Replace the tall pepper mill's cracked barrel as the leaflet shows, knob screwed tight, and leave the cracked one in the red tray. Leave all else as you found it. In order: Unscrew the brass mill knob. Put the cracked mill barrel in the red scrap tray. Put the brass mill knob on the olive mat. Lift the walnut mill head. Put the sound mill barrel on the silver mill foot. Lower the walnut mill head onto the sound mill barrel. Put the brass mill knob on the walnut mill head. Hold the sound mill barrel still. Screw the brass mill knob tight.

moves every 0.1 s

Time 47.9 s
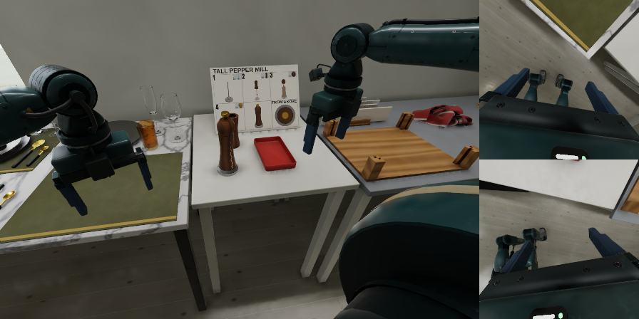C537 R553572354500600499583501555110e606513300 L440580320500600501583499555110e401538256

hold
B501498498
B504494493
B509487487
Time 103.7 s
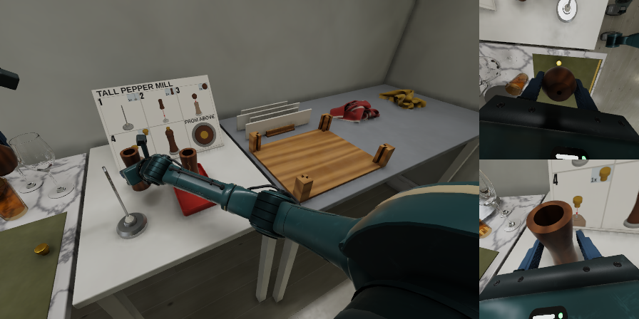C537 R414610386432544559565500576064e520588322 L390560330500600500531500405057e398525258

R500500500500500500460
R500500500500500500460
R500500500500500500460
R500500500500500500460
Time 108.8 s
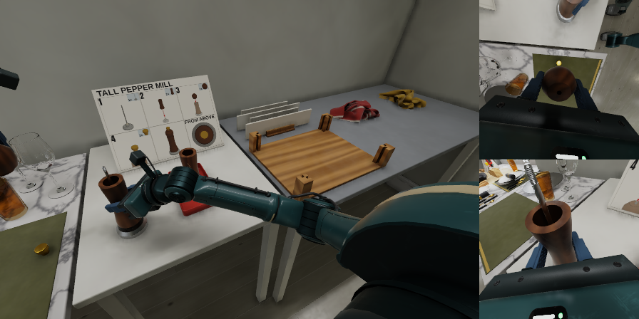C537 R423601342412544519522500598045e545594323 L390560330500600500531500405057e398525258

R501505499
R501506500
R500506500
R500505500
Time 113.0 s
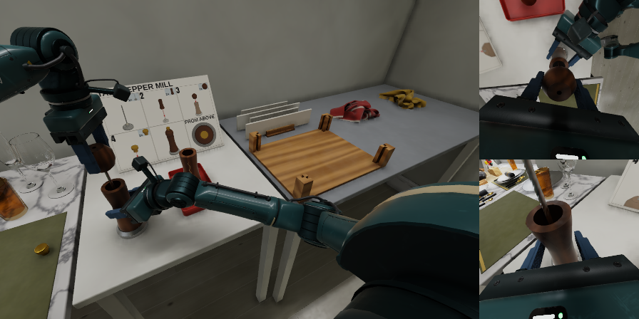C537 R423604342412543519522500598058e545596322 L427570343500600500513500401057e415529271

L500517500
L500522500
L500528500
L500527500
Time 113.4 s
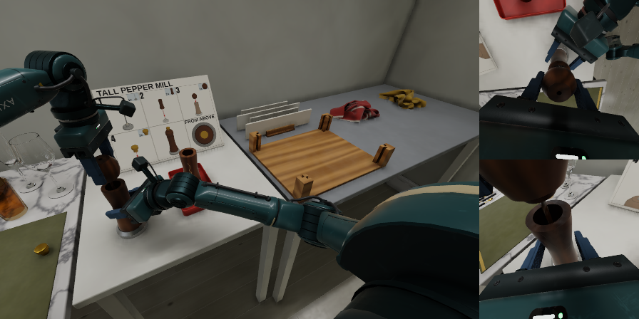C537 R423605342412544519522500598058e545596321 L427579343500600500513499401057e413533270

L501516499
L501510500
L500509500
L500508500
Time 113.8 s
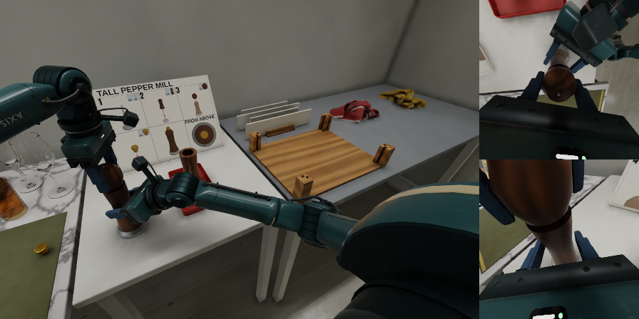C537 R423604342412543519522500598058e545596321 L427584343500600500513500401057e412536270

L500507500
hold
hold
L500501500500500501515
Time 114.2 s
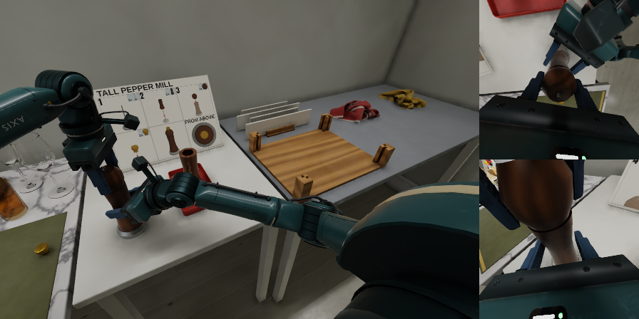C537 R423604342412543519522500598058e545596322 L427585343500600500513500401057e412537270

hold
hold
L500500500
L500498500
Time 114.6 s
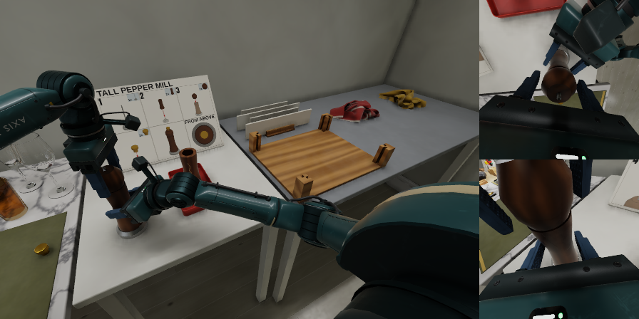C537 R423604342412543519522500598058e545596322 L427585343500600500513500401072e412537270

L500487500
L500475500
L500467500
L499465500
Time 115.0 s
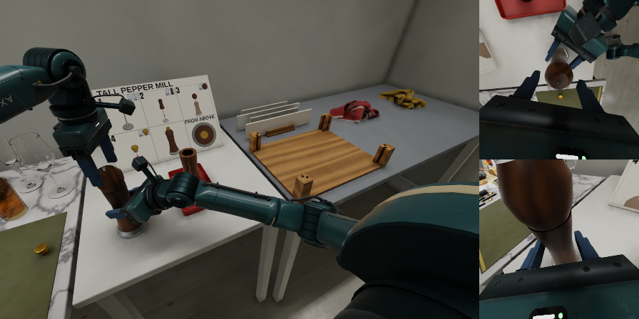C537 R423604342412543519522500598058e545596322 L427576343500600500513500401072e413533270

L493467498500498500500
L484471494500496500500
L468483486500493500500
L456496481500491500500
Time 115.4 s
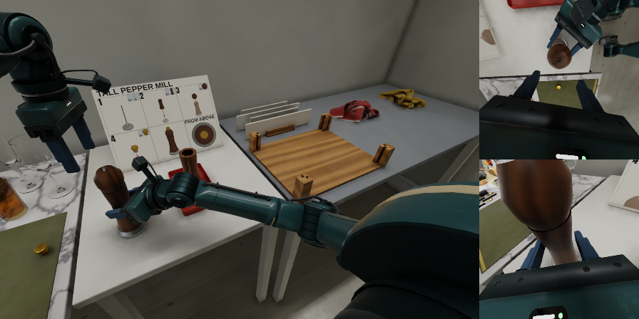C537 R421603340412543518521500598058e543594321 L415563337499600500521500402072e408525266

L449509478500490500500
L449518479500490499500
L452527480499491500500
L455533482499492500500
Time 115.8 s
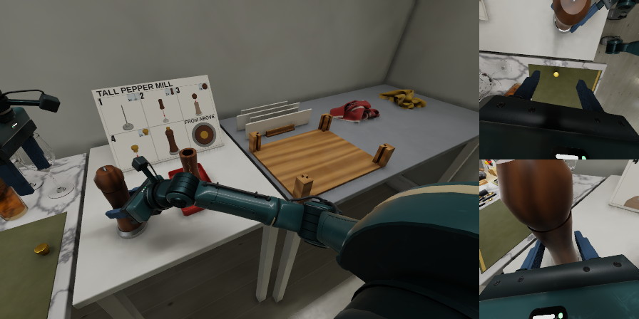C537 R423604342412543519521500598058e545596322 L397573331500600500533500406072e397531258

L461538484500493500500
L466543485500494500500
L472549487500496500500
L477552491500497500500
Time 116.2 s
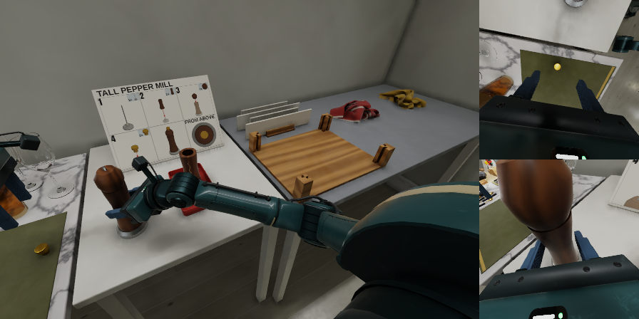C537 R423604342412543519522500598058e545596322 L384592325500600500541500409072e390540251

L484555494
L490554496
L495546497
L498533499
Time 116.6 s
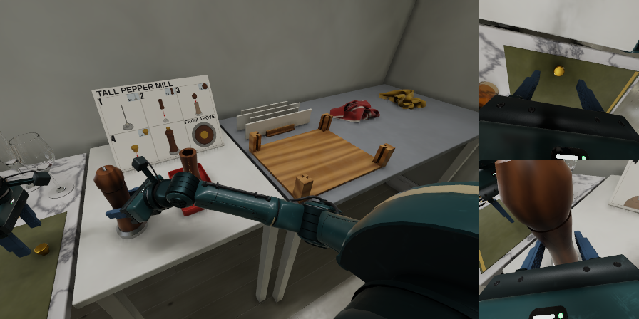C537 R424604342412543519522500598058e545596322 L380611324500600500542499409072e389550250

L500517500
L500506500
hold
hold
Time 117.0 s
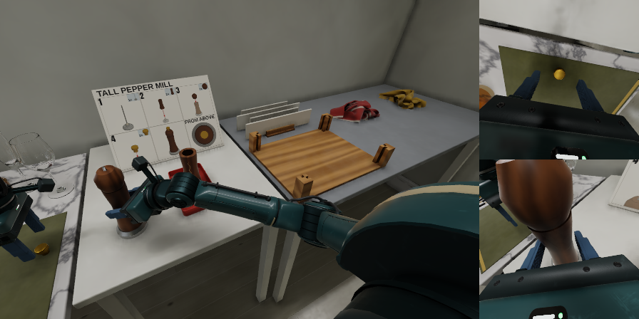C537 R423604342412543519522500598058e545596322 L379616324500600500542500409072e390552250

hold
L501505500500500500466
L501510499
L501513499
L500513500
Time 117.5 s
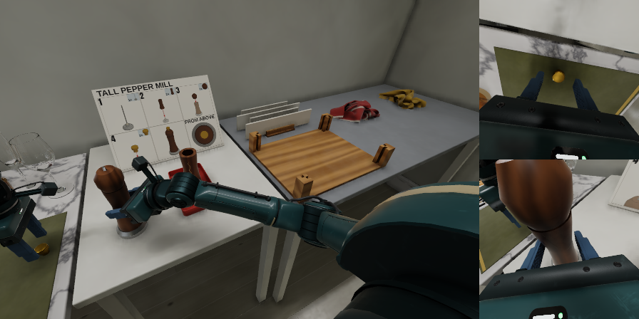C537 R423604342412543519522500598058e545596322 L380618323500600500542500409058e390554250

L500513500
L500512500
L500507500
hold
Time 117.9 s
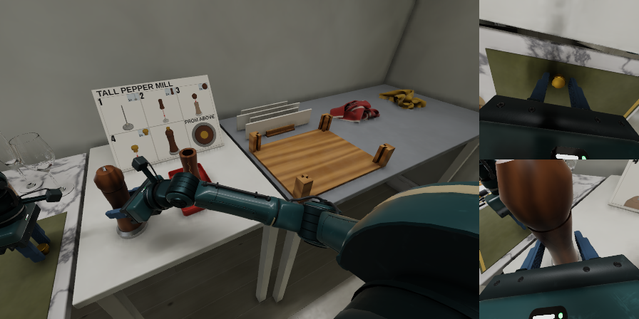C537 R423604342412543519522500598058e545596322 L380624323500600500542500409038e391556250

hold
R500500500500500500460 L500500500500500500462
R500500500500500500460
R500500500500500500460
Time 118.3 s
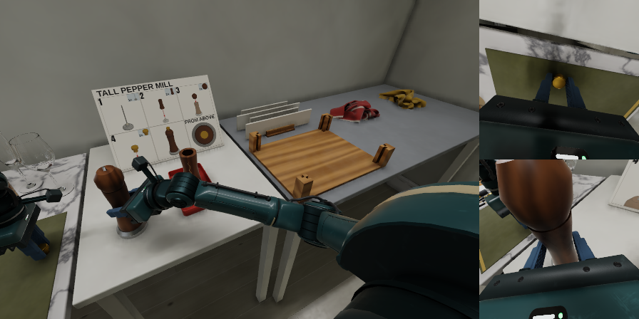C537 R423604342412543519522500598046e545596322 L380624323500600500542500409025e391556250

R500500500500500500460
R500500500500500500490 L500498500
R500500500500500500490 L500487500
R500500500500500500490 L500474500
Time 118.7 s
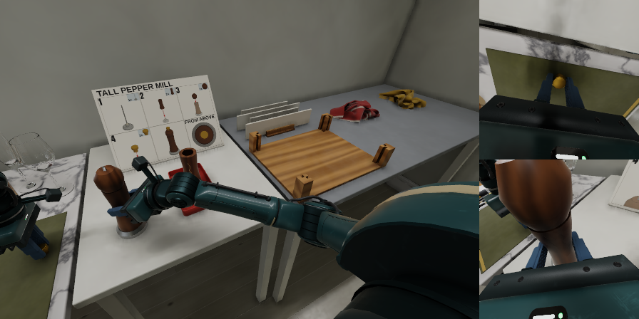C537 R423604342412543519522500598045e545596322 L380623323500600500541500409024e391555250

L502460502
L505451502
L509446504500499500500
L512447505500498500500
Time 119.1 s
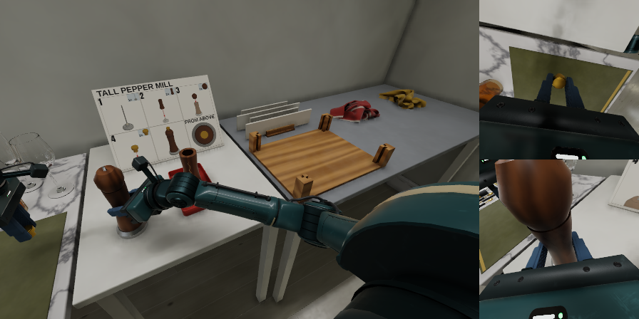C537 R423604342412543519522500598045e545596322 L382603324500600500542500409024e389546249

L517447508500496500500
L522449510500493500500
L527453512499490500500
L531457513499488500500
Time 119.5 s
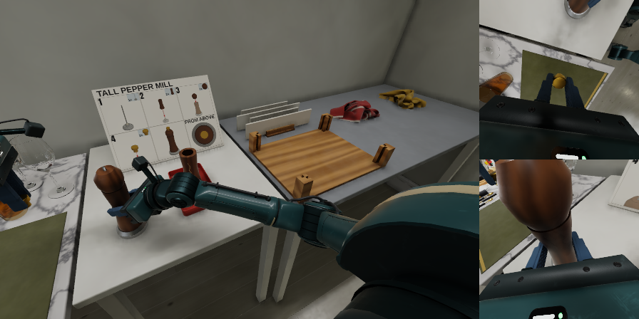C537 R423604342412543519522500598045e545596322 L390582328500600500550500414024e392536254

L536461516500486500500
L540465517500484500500
L543472519500483500500
L546476520500481500500
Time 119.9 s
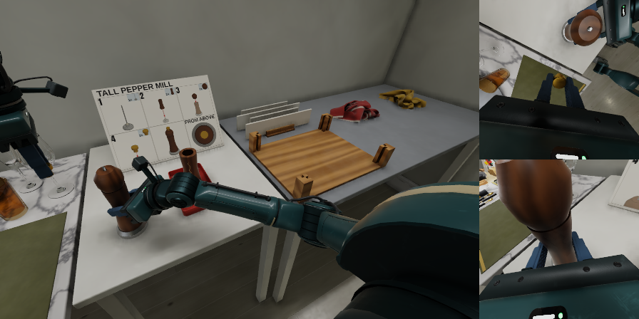C537 R423604342412543519522500598045e545596322 L407567335500600500568500427024e402529262

L547484520500480500500
L545491520501480500500
L534502515501484501500
L521509509500489500500
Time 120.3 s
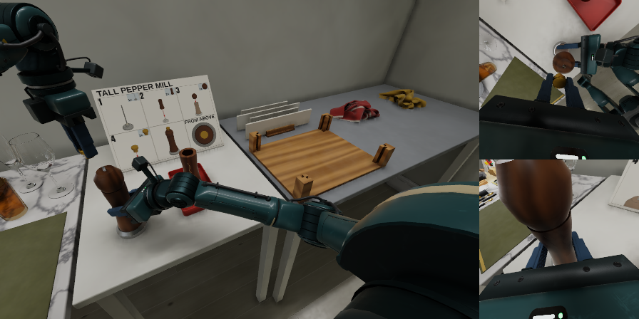C537 R423604342412543519522500598045e545596321 L425563342500600500585500448024e415526270

L509509504500494500500
hold
hold
hold
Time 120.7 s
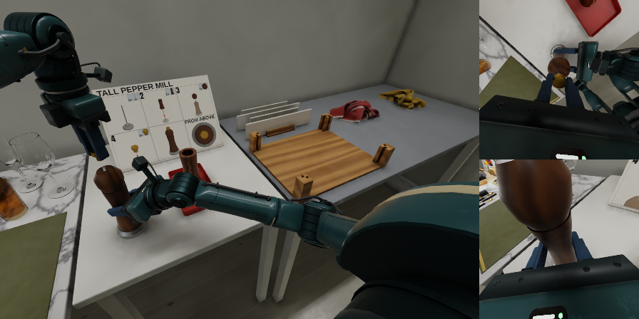C537 R423604342412543519522500598045e545596322 L427565344500600500588500453024e416527271

L500500500
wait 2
L499505499
L498510498
L498511498
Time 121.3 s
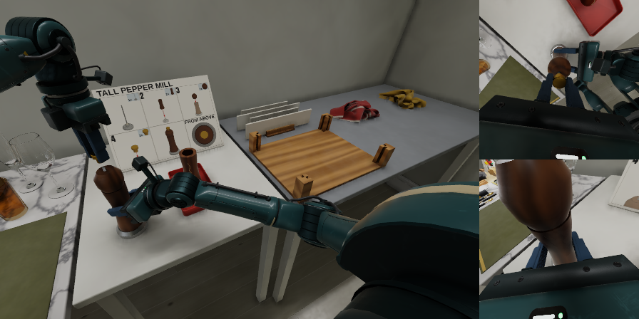C537 R423604342412543519522500598045e545596322 L427566343500600500588500453024e415528271

L500508499
L500506500
L500506500
L500505500
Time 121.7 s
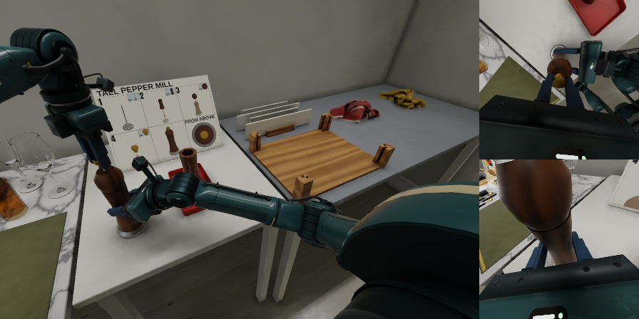C537 R423604342412543519522500598045e545596322 L427570343500600500588500453024e414530270

L500505500
hold
hold
hold
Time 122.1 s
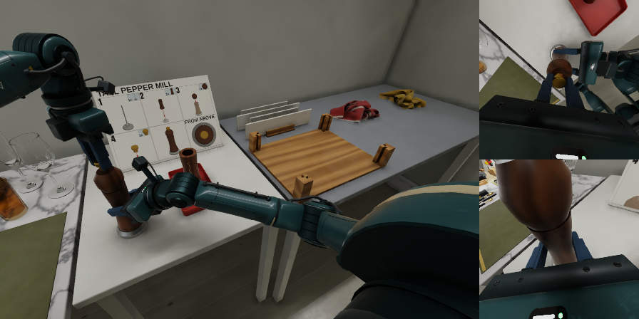C537 R423604342412543519522500598045e545596322 L427571343500600500588500453024e414530270

L500501500500514500500
L500501500500529500500
L500501500500543499500
L500501500500552499500
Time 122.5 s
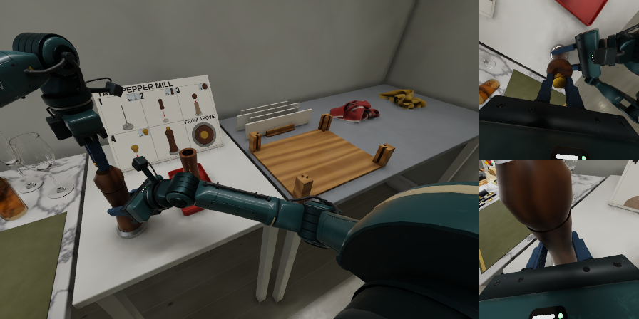C537 R423604342412543519522500598045e545596322 L427571343500600500565500424024e413530270

L500501500499557500500
L500501500499559500500
L500501499499558500500
L500501499499558499500
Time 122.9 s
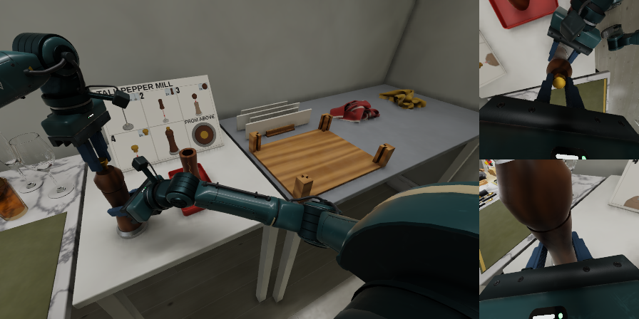C537 R423604342412543519522500598045e545596322 L427571343500600501488501401024e413530270

L500501499499557499500
L501501499499557500500
L500501499499558500500
L500501499499559500500
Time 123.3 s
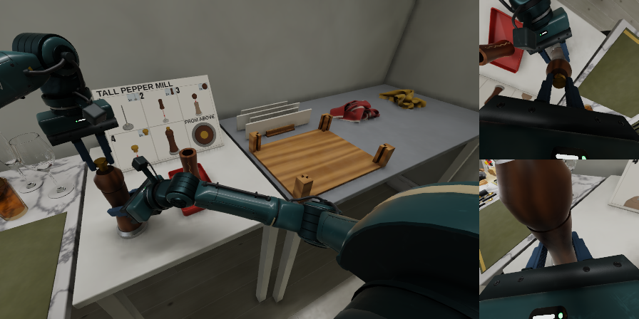C537 R423604342412543519522500598045e545596322 L427571343500600501419500442024e413530270

L500501499499558500500
L500501499499558500500
L500501499499558500500
L500501499499557500500
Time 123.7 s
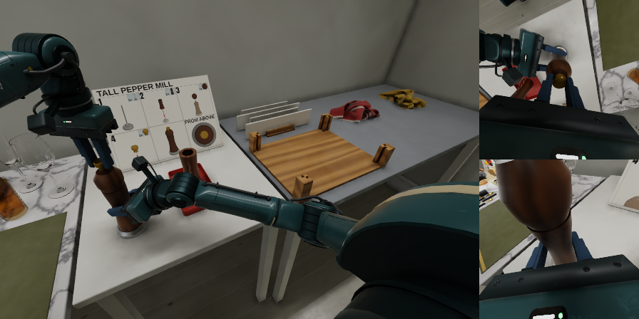C537 R423604342412543519522500598045e545596322 L427571343500600500402500522024e413530270

L500501499499558500500
L499501500499558499500
L499501499499558499500
L500501499499557499500
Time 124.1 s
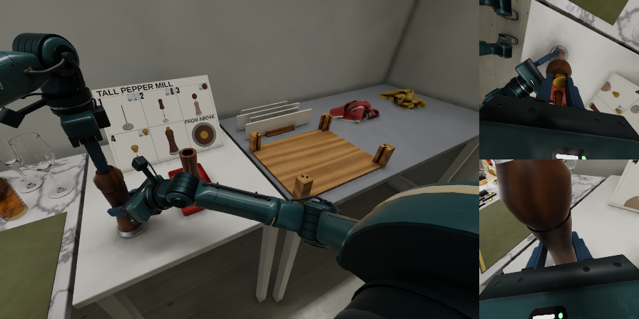C537 R423604342412543519522500598045e545596322 L427571343500600500442500581024e413530270

L500501499499558500500
L500501499499558500500
L499501499499558500500
L499501499499558500500
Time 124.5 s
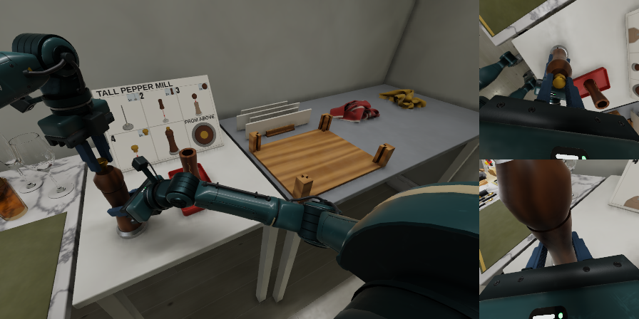C537 R423604342412543519522500598045e545596322 L427572343500600501531499595024e413530270

L499501500499558500500
L499501500499558500500
L499501500499557500500
L500501500499554500500
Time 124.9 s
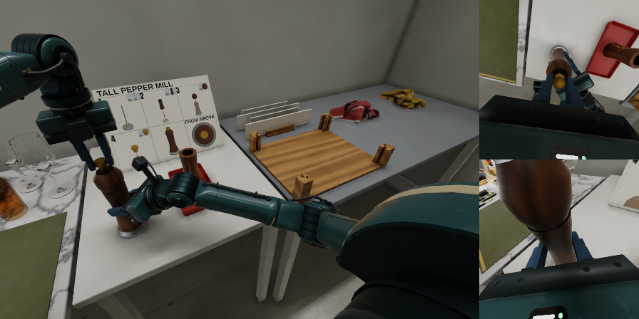C537 R423604342412543519522500598045e545596322 L427572343501600501591499541024e413531270

L500501500499534501500
L500501500500514501500
hold
hold
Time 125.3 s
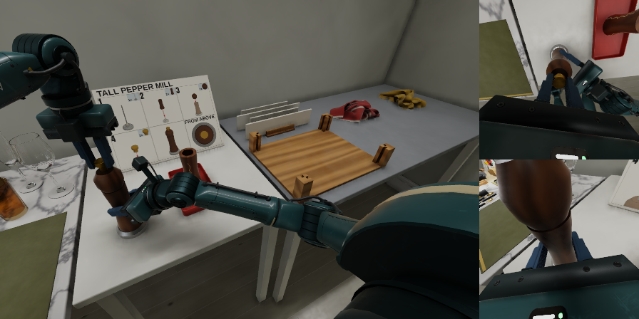C537 R423604342412543519522500598045e545596322 L427572343500600500599500511024e413531270

L499501500500486500510
L499501500500470501500
L500500500500456501500
L501499500500448501500
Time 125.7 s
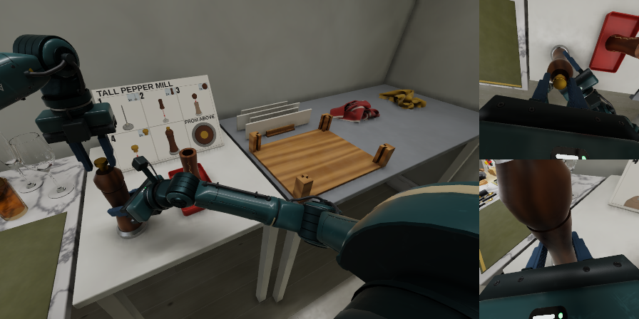C537 R424604342412543519522500598045e545596322 L427572343500600500588500547034e413531270

L501500500500444500500
L500500500500442500500
L500500500501443500500
L500500500501443501500
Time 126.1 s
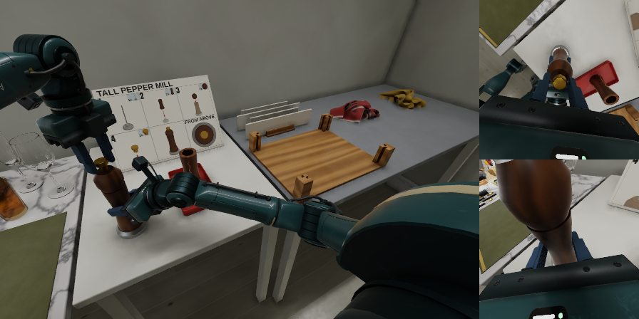C537 R424604342412543519522500598045e545596322 L427572343500600500536500593034e413530270

L500500500500443500500
L501500501500443500500
L500500500500443500500
L500500500500442501500
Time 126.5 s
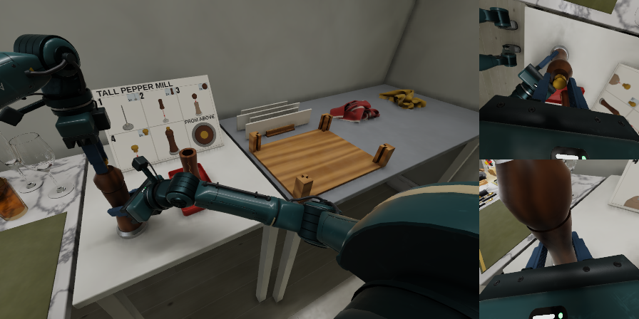C537 R424604342412543519522500598045e545596322 L427572343500600500447500585034e413530270

L500500500500442501500
L501500500501442501500
L500500500501443500500
L499500500500442500500
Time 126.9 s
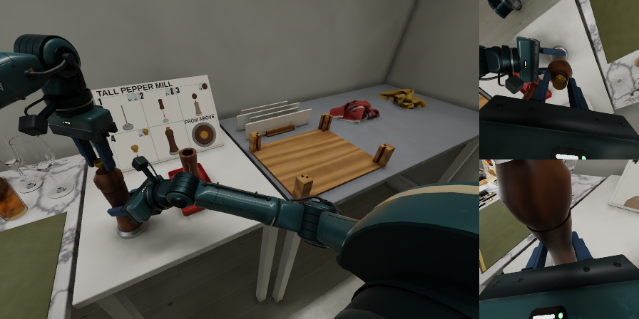C537 R423604342412543519522500598045e545596322 L427572343500600500404500528034e413530270

L500500500500442500500
L500500500500443501500e501503502
L500500500500442501500
L500500500500443500500
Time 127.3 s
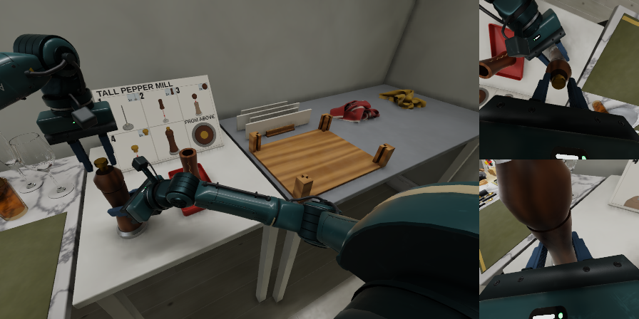C537 R423604342412543519522500598045e545596322 L427572343500600500421500439034e413531270

L500500500500443500500
L500500500500443501500
L500500500500442501500
L500500500500442501500
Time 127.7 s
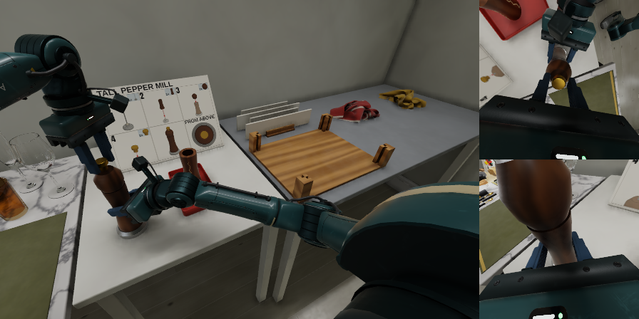C537 R424604342412543519522500598045e545596322 L427572343500600500491500400034e414531271

L500500500500442500500
L500500500500442500500
L500500500501443500500
L500500500501446501500
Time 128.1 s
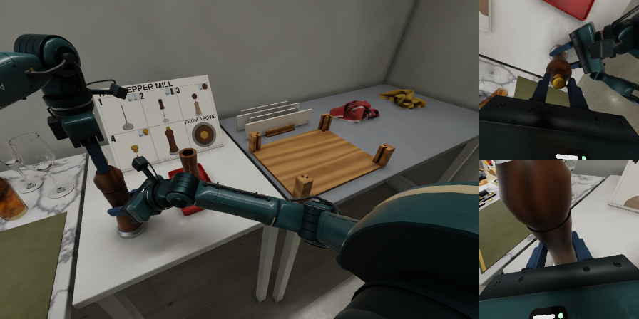C537 R423604342412543519522500598045e545596322 L427572343500600500568500426034e413530270

L500500500500466500500
L501500500500486500500
hold
hold
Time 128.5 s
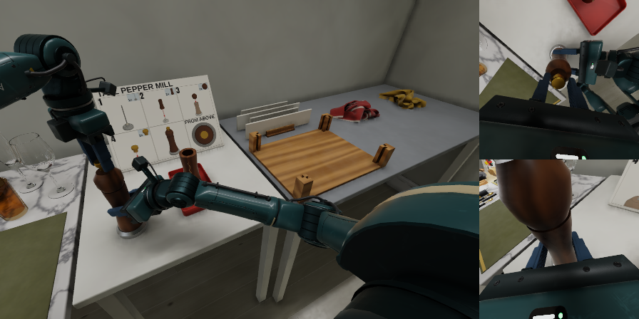C537 R423604342412543519522500598045e545596322 L427572343500600500587500451034e413530270

L499500500500514500466
L499500500499530500500
L500500500499544500500
L501500500500552499500
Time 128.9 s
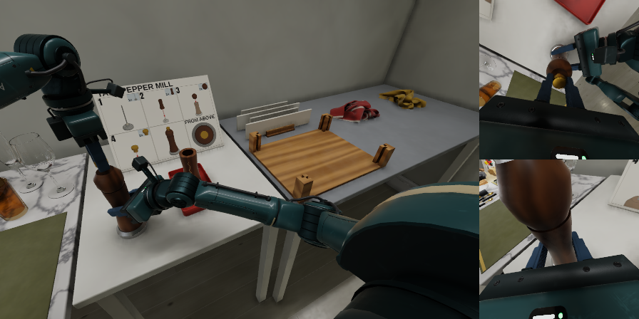C537 R424604342412543519522500598045e545596322 L427572343499600500563500423024e414530270

L501500499500557499500
L501500499499559499500
L501500500499559500500
L501500499499557499500
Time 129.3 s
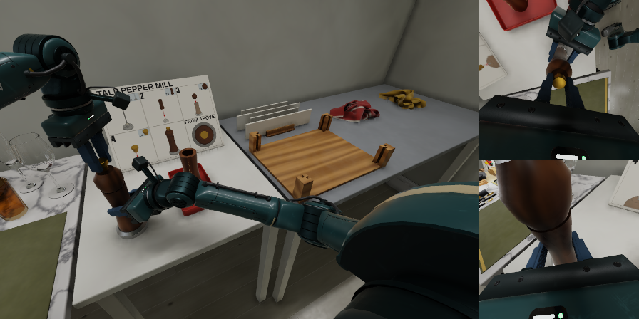C537 R424604342412543519522500598045e545596322 L427572343500600501496501400024e413530270

L501500499499557499500
L501501499499558500500
L501501499499558500500
L500501499499558500500
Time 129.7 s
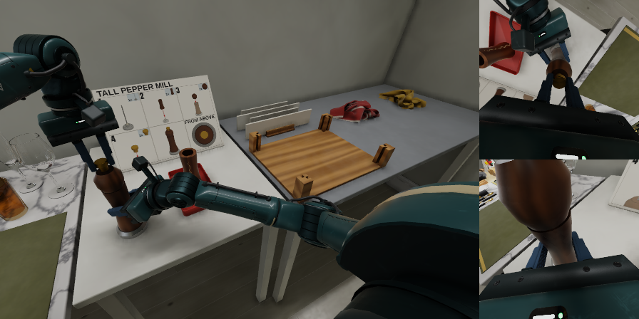C537 R424604342412543519522500598045e545596322 L427572343500600501417500444024e413530270

L500501500499558500500
L500501500499558500500
L500501499499558500500
L500501499499557499500
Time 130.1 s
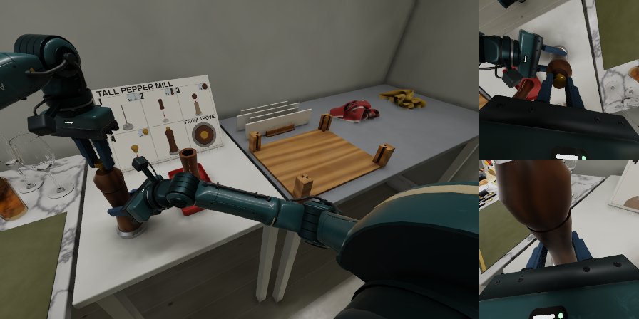C537 R424604342412543519522500598045e545596322 L427572343500600500403500524024e413530270

L500501499499558499500
L500501499500558499500
L500501499499558499500
L500500499499558499500
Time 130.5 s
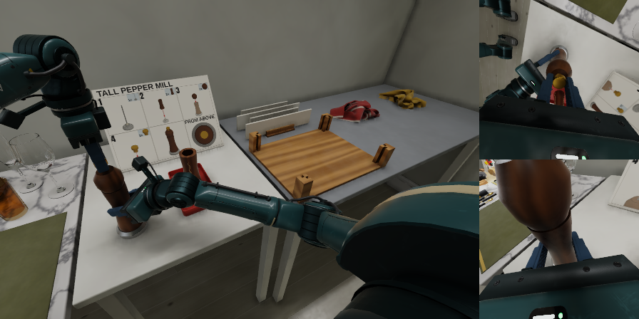C537 R423604342412543519522500598045e545596322 L427572343500600501443499582024e413531270

L500500499499558500500
L500500499499558500500
L500500499499558500500
L500500499499558500500
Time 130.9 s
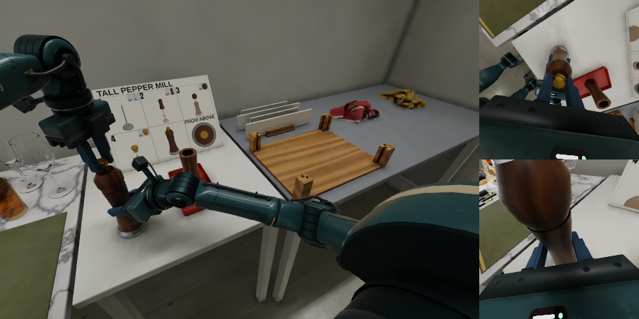C537 R424604342412543519522500598045e545596321 L427572343500600501533499594024e413531270

L500500499499559499500
L500500499499558500500
L500500500499557500500
L500500500499554500500
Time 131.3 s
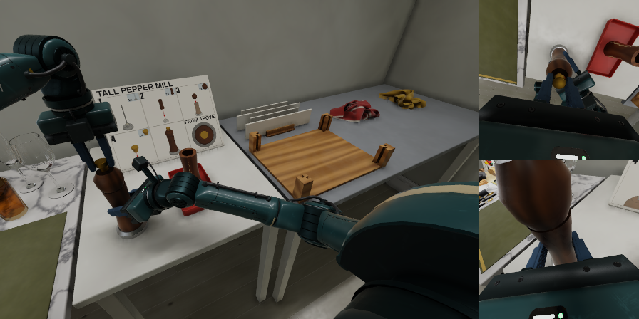C537 R424604342412543519522500598045e545596322 L427572343500600500592500539024e413531270

L500500500499535500500
hold
hold
hold
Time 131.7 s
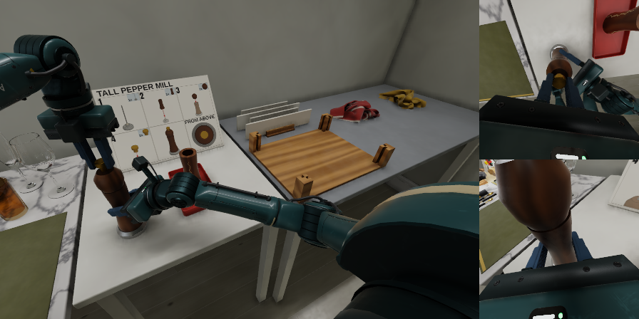C537 R424604342412543519522500598045e545596322 L427572343500600500600500509024e413531270

L500500500500486500510
L500500500500471501500
L500500500500456501500
L500500500500448501500
